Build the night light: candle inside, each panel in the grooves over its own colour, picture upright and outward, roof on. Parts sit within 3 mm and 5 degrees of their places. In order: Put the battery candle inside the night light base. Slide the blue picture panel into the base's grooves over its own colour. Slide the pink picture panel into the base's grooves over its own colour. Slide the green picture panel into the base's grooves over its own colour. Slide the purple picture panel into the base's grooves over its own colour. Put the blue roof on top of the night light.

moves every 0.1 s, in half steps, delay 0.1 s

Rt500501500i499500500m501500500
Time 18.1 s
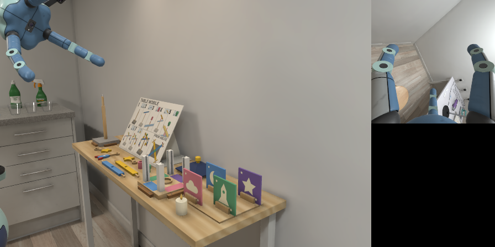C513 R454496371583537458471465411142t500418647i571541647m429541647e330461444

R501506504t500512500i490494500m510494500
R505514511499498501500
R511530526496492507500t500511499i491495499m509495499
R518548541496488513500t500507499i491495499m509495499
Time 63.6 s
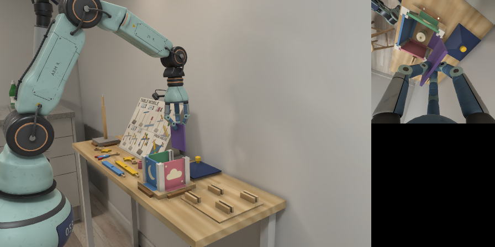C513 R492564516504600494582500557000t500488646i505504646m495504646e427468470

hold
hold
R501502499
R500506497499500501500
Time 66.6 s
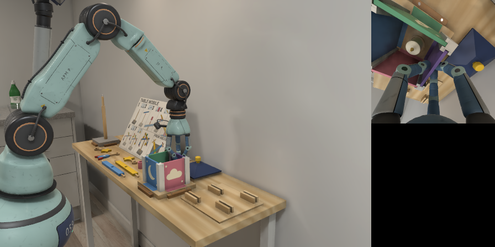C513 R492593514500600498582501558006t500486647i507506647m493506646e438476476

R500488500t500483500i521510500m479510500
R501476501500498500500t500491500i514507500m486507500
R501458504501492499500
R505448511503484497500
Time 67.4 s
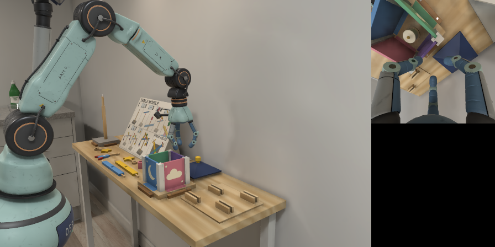C513 R498583524506600503559494581050t500467647i529517647m471517646e436475477

R536530557505434482500
R534536553502438482500
R530542546500446483500
R525546537500456486500
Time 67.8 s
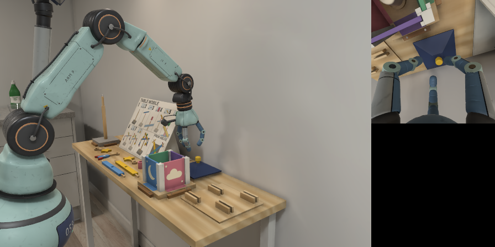C513 R506589536516598510514488598050t500467647i529517647m471517646e441481484

R517538523500472489500
R508528509502484493500
R501514501
hold
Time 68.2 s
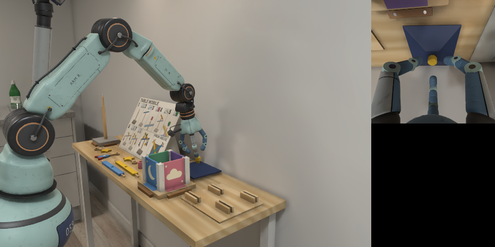C513 R509596540520597513494488599050t500467647i529517647m471517646e444484486

hold
R503506500t500505500i496497500m504498500
R506516500
R508526500t500505500i496497500m504498500
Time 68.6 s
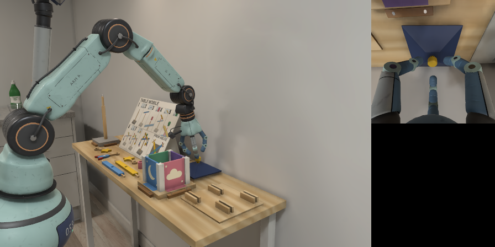C513 R509598540520597514494487599046t500470647i527516647m473516646e444485486

R508532503t500505500i496498500m504497500
R506530503497500500500t500505500i496498500m504497500
R504520501t500505500i496498500
R503510500500500500500t500505500i496498500m504498500
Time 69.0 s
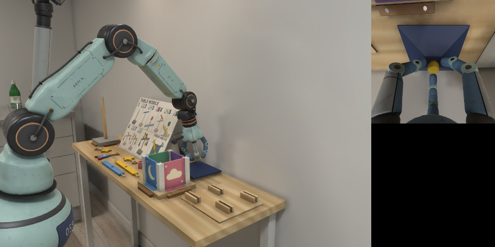C513 R511604541520597513494489599035t500476647i523513647m477513646e447489488

Rt500505500i496498500m504498500
R500500500t500505500i496498500m504498500
Rt500505500i496497500m504498500
Rt500505500i496497500m504498500
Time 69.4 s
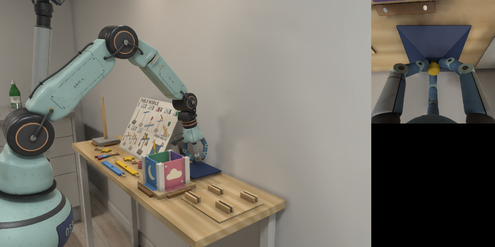C513 R511605541520597513494488599024t500482647i518511647m482511646e448489489

Rt500500499i498499500m504498500
Rt500502499m501499499
Rt500509496i490494495m509494495
Rt500516493i481489489m517490490
Rt500520489i475485483m523487485
R500498500t500519490i476485484
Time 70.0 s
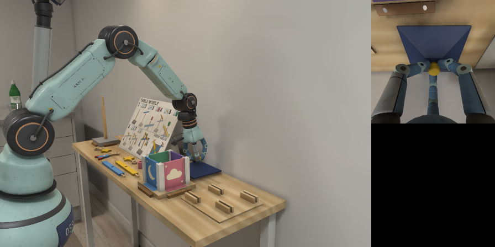C513 R511605541520597513494488599018t500485646i516510646m485509646e448489489

R500488500t500518490
R500472500i477485485
R496448496
R490424490
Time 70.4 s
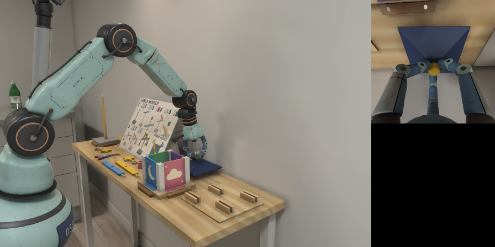C513 R511601541520597513494488599018t500485646i516510646m485509645e447488488

R482406481500498500500
R474398470499498499500
R465398461
R460400455497498500500
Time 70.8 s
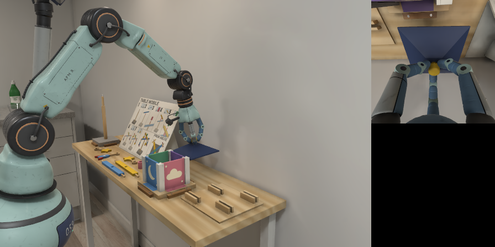C513 R505577535521597513493488599018t500485646i516510646m485509645e435474478

R456406451
R453408448497498500500
R449410444
R444418440497498500500
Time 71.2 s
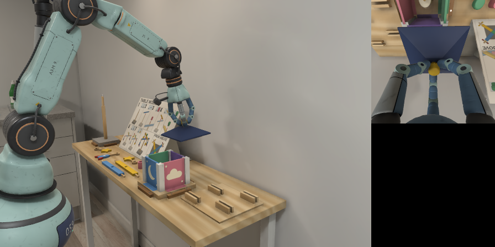C513 R497560525521597512491490599018t500485646i516510646m485509645e424466469

R438440432
R436470431
R447524442497498500500
R464576460
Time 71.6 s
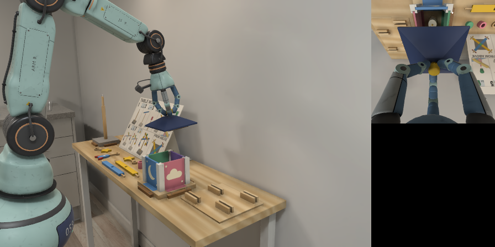C513 R483550511522597512490490599018t500485646i516510646m485509645e407460455

R481592477
R490582490
R496560496499498501500
R499536499
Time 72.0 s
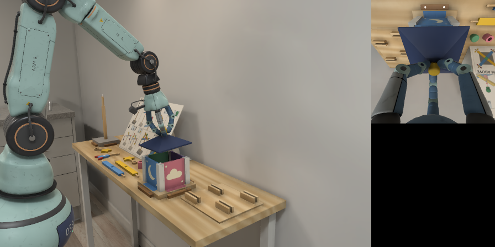C513 R479568506522597511489492599018t500485646i516510646m485509645e408460455

R500514500500500500500i477485484m521488487
R499504501
hold
hold
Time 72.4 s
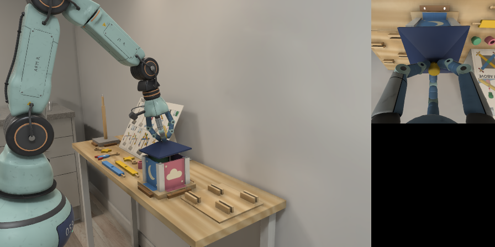C513 R479572506521597510489492599018t500485646i516509646m485509645e410460457

R501504496500502500500
R502510493499504501500
R500516494
R501518499
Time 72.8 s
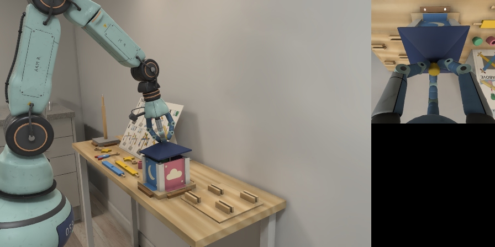C513 R480574506521597510491492599018t500485646i516509646m485509645e411461458

R497512500
R496506501
R500506500501502504500
R504508499501502510500
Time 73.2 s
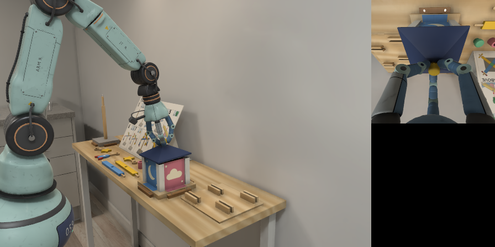C513 R479576506521597510491492599018t500485646i516509646m485509645e412461458

R507508499501500510500
R507508499501500507500
hold
hold
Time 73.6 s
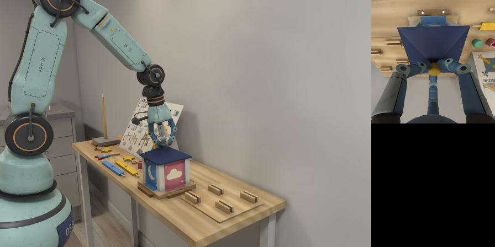C513 R480577505515598511492491599018t500485646i516509646m485509645e415462460

hold
Rt500509496i487492493m511494495
R500500500t500499500i499500500m501500500
Rt500498500i502501500m498501500
Rt500496500i503502500m497502500
Rt500488500i509505500m491505500
R500498500t500478500i518510500m481510501
R499486499t500482500i514508500m486508501
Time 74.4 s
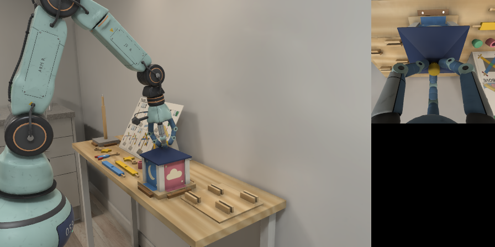C513 R480577505515598510492491599028t500479646i520512646m481511646e415462460

R497472497t500490500i510505500
R494448497i502501500
R493428496
R490420493
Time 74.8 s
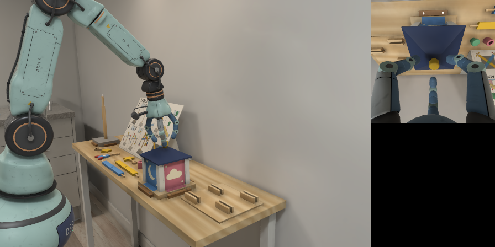C513 R480571505515598510492491599060t500462646i533519647m468519647e411461458

R492420494
R494440497
R497462497
R499482499
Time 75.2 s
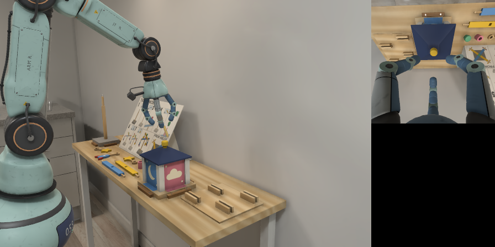C513 R478555504515598511492490599060t500462647i533519647m467519647e403459452

hold
hold
hold
hold
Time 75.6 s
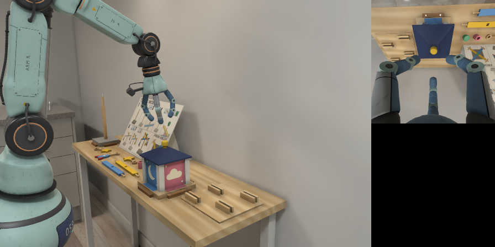C513 R478553503515598510492491599060t500462647i533519647m467519647e402459452

hold
hold
hold
hold
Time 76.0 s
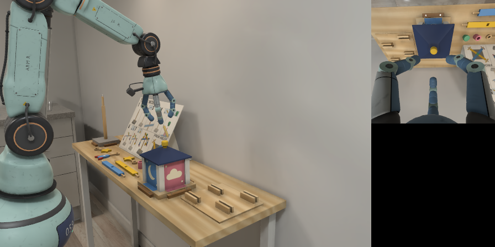C513 R478553503515598510492491599060t500462647i533519647m467519647e402459452

hold
hold
hold
hold
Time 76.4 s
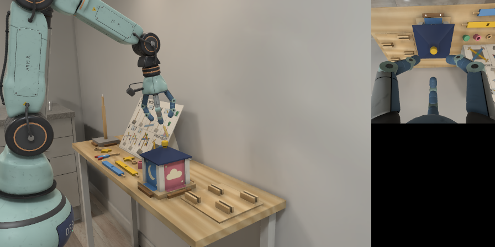C513 R478553503515598510492491599060t500462647i533519647m467519647e402459452

done
